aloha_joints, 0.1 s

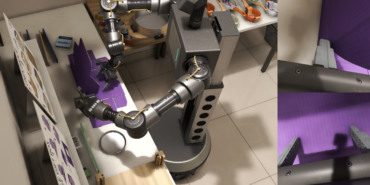R joints 92 8 -121 110 -56 -37 -7, 513 -59 18, 46 12 -88, 26 -97 0, 104. L joints 76 33 -92 79 -34 23 -119, 619 84 86, 10 -81 -58, -99 -16 5, 0. Torso joints 712. Base. Camera 579 1294 1675, -13 -60 -79, -99 14 6
[1.318, 0.579, -1.606, 1.377, -0.585, 0.408, -2.072, 0.00, 1.608, 0.146, -2.118, 1.924, -0.983, -0.640, -0.128, 0.94, 0.712, 0.000, 0.000, 0.000]

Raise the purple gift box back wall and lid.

[1.375, 0.513, -1.682, 1.366, -0.723, 0.410, -2.040, 0.00, 1.586, 0.145, -2.126, 1.893, -0.962, -0.627, -0.161, 0.94, 0.711, 0.000, 0.000, 0.001]
